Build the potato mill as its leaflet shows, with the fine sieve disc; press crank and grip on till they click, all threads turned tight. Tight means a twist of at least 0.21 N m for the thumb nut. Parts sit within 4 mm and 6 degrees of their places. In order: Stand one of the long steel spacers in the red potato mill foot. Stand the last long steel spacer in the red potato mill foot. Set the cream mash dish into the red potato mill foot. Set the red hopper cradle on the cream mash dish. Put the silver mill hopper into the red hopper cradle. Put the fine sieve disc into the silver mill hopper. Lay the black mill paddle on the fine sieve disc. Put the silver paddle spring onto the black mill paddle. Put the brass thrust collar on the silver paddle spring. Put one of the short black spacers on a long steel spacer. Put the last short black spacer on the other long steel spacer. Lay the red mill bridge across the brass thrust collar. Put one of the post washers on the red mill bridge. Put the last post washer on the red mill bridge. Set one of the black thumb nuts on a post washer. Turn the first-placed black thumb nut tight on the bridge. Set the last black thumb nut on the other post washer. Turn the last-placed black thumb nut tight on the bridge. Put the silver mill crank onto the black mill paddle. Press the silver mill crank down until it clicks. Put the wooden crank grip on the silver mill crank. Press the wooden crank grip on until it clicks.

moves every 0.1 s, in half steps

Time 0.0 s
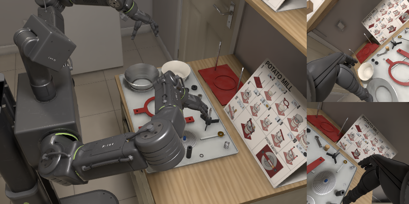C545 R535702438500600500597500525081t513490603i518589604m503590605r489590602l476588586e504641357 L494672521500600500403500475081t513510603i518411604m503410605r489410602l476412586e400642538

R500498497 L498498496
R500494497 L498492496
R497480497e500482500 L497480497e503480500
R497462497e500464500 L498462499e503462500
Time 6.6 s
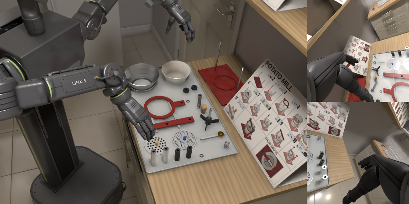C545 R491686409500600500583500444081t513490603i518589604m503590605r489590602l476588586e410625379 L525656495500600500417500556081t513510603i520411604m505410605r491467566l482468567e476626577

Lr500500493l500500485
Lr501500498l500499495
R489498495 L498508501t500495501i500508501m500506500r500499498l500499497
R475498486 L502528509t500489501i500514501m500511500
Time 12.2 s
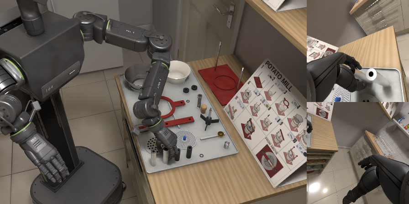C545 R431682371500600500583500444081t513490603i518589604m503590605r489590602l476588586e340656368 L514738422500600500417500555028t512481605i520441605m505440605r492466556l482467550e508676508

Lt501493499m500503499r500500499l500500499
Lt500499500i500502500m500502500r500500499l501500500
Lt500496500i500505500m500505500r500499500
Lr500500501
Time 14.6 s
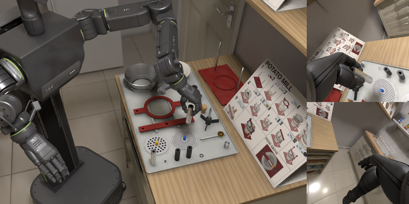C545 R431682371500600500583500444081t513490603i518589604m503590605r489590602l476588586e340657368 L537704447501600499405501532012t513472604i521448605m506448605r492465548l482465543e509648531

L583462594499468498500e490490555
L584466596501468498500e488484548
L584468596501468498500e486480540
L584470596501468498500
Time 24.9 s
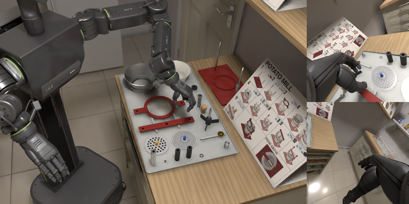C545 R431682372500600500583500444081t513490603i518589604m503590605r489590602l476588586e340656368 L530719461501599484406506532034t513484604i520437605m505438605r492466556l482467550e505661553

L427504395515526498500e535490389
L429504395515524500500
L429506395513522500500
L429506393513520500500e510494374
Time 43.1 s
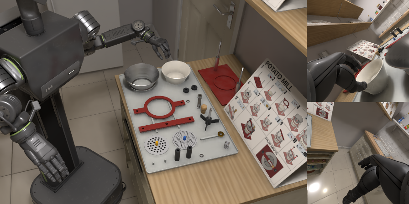C545 R431682372500600500583500444081t513490603i518589604m503590605r489590602l476588586e340656368 L516730562545579459443561554034t513484604i520438606m505437605r492466555l482467550e417720572

hold
hold
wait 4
L500500500
L502500501
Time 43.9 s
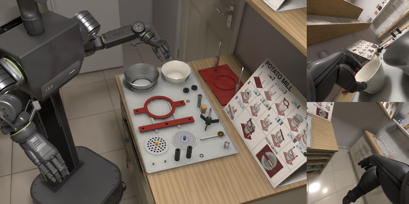C545 R431682372500600500583500444081t513490603i518589604m503590605r489590602l476588586e340656368 L516731561545579458443561554034t513484604i520438606m505437605r492466555l482467550e417720571

hold
hold
hold
L502516499t500498500i500503500m500501500e502500501
L506532495498502499500t500497500
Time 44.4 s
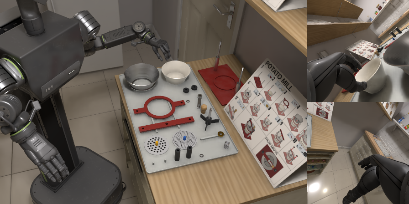C545 R431682372500600500583500444081t513490603i518589604m503590605r489590602l476588586e340656368 L517732561545579458443561554033t513484604i520438606m505438605r492466555l482467550e417720571

L509544492t500491499i499505499m500504499r500500499l500500499
L511546491t500498500i500501500m500501500r500499500l500501500
L511538491m500501500r500499500
L509528492r500500501
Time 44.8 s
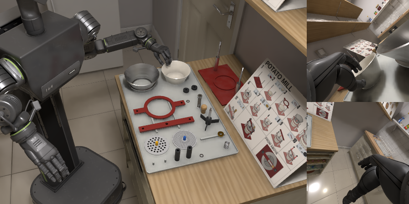C545 R431682372500600500583500444081t513490603i518589604m503590605r489590602l476588586e340656368 L519739560544578457443562554026t513479604i520441606m505440605r492466555l482468550e419723569

L504516495i500499500
Lt500501500l500499500
hold
hold
L499500502t500497500i500504500m500502500
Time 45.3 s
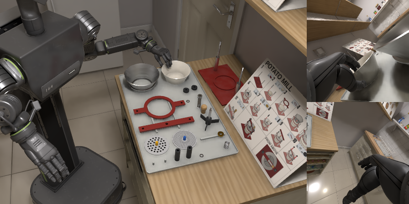C545 R431682372500600500583500444081t513490603i518589604m503590605r489590602l476588586e340656368 L519742559544579457443562554028t513481604i520440606m505440605r492466556l482467550e419723568

Lt500495500i500506500m500504500
L501500502i500506500m500504500
Lt500496500i500506500m500504500
L500500500t500496500i500506500m500504500
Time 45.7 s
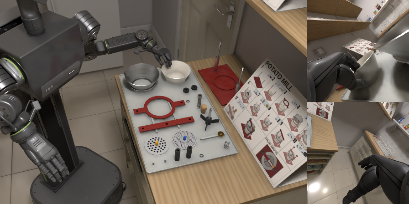C545 R431682372500600500583500444081t513490603i518589604m503590605r489590602l476588586e340656368 L520742559544579457443562554018t513476604i520447606m505444605r492466556l482467550e420723568

Li500506500m500504500
Lt500496500i500506499m500504500
Lt500496500i500506499m500504500
Lt500496500i500506500m500504500
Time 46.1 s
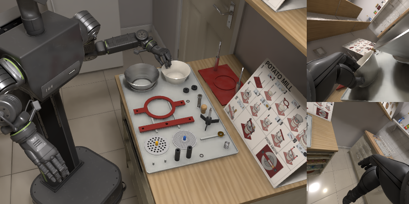C545 R431682372500600500583500444081t513490603i518589604m503590605r489590602l476588586e340656368 L520742559544579457443562554009t513472604i520453605m505448605r492466556l482467550e420723568

Lt500496500m500505500
Lt500496500i499499500m500505500
Lt500501500i499499499m500505500
Li499499499m500505500
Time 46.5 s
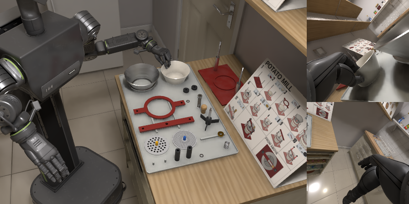C545 R431682372500600500583500444081t513490603i518589604m503590605r489590602l476588586e340656368 L520742559544579457443562554002t512470605i520455606m505455605r492466556l482467550e420723568

Lt501490497i499508497m500503498r500500499
Lt503474489i497514494m499508494r500500498l500500498
Lt506462478i495519490m498513490r500500497
Lt507460475i494517491m498515490l501500498
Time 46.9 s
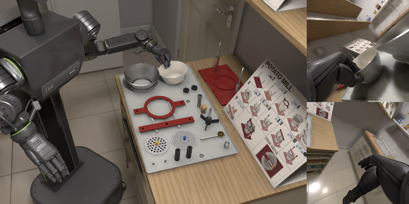C545 R431682372500600500583500444081t513490603i518589604m503590605r489590602l476588586e340656368 L520742559544579457443562554000t511469604i519461604m505456604r492466554l482467549e420723568

L499496502r500500498l501500498
L498478499t508463477m498517489r500500498
L500456494500498500500r500500498l500500498
L509432476500490500500r500500498l500500498
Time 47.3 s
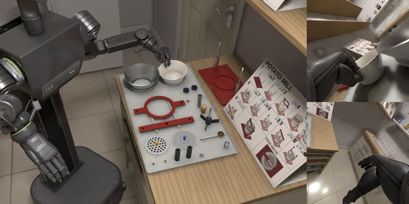C545 R431682372500600500583500444081t513490603i518589604m503590605r489590602l476588586e340656368 L520739559544579457443561554000t510467604i520460605m505456605r492466552l482467547e419723569

L524420455500480500500
L549428440500470500500t509463477r500500498l500500498
L576444435501464498500
L597464439499460498500
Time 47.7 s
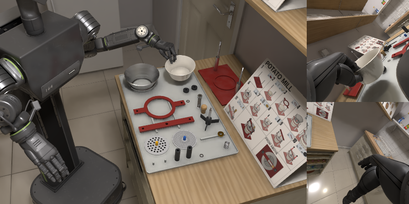C545 R431682372500600500583500444081t513490603i518589604m503590605r489590602l476588586e340656368 L528727549549580466434560545000t510467604i520460605m505456605r492466550l482467544e421721571

L610478447499456496500t510463477m499518488r500499498l500499499
L615490457499454496500e595552439
L617498466499454496500e606562404
L621508473499456498500e610558383
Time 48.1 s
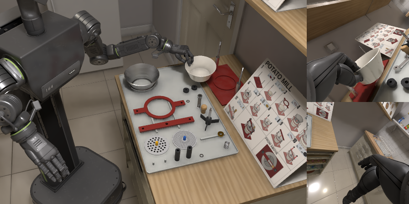C545 R431682372500600500583500444081t513490603i518589604m503590605r489590602l476588586e340656368 L548725541558579480425561526000t511467604i520460605m505456605r492466548l482466543e437729563

L621516478499456498500
L616528482501460498500t510463476r499499499l500499499
L605538485501468498500
L578542490500478500500
